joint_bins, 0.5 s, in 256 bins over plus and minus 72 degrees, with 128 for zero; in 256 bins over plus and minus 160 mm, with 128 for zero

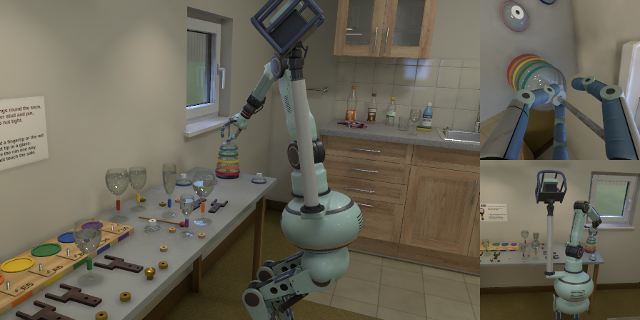R joints 45 6 113 54 40 -40, 428 -275 206, 56 2 -83, 62 -67 40, 30, tips 0 -8 147, 25 14 147, -28 16 147. Torso joints 154. Base. Camera -361 1622 611, 34 -91 -24, -93 -36 4

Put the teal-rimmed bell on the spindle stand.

128 128 128 128 128 128 62 128 128 127 128 128 128 117 130 129 128 128 128 128
